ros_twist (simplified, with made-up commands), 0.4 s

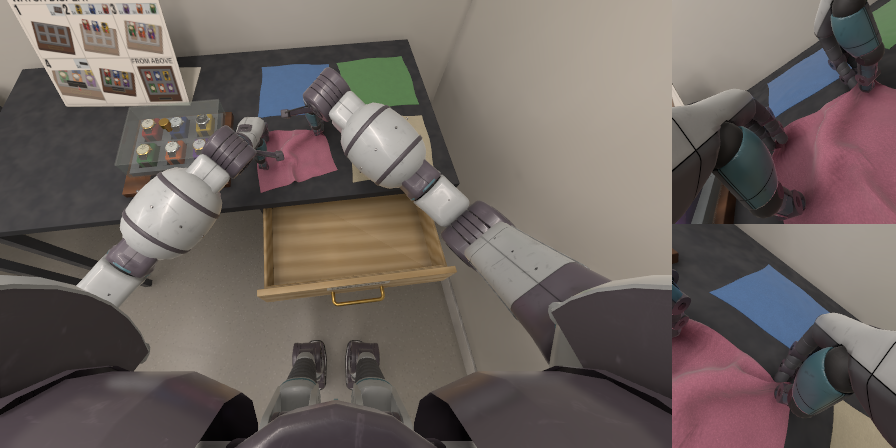R 707 61 871, 0 0 -100, 99 17 0, 0, tips 22 53 151, 29 71 154, 6 67 152. L 624 217 870, 21 1 -98, -97 -11 -21, 72, tips 22 -11 153, 30 -104 155, 6 -104 154. Base. Head 0 66. Camera 92 0 1522, 41 0 -91, 0 -100 0

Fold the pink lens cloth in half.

right_twist: {linear: {x: 0.000, y: 0.000, z: 0.000}, angular: {x: 0.00, y: 0.00, z: 0.00}}
right_gripper: {position: 0.000}
right_thumb: {thumb_x: 0.000, thumb_y: 0.000, thumb_z: 0.000}
right_index: {index_x: 0.000, index_y: 0.000, index_z: 0.000}
right_middle: {middle_x: 0.000, middle_y: 0.000, middle_z: 0.000}
left_twist: {linear: {x: -0.032, y: -0.008, z: 0.001}, angular: {x: 0.00, y: 0.00, z: 0.00}}
left_gripper: {position: 0.076}
left_thumb: {thumb_x: 0.000, thumb_y: 0.000, thumb_z: 0.000}
left_index: {index_x: 0.000, index_y: 0.000, index_z: 0.000}
left_middle: {middle_x: 0.000, middle_y: 0.000, middle_z: 0.000}
cmd_vel: {linear: {x: 0.000, y: 0.000}, angular: {z: 0.000}}
head: {pan: 0.00, tilt: 0.00}
